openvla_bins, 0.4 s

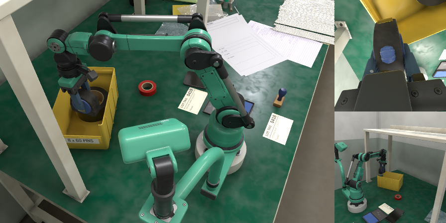R -217 -30 789, 11 69 72, 33 -70 63, 32. Camera 766, 0 -65 -76

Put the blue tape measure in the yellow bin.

120 130 132 128 134 134 61
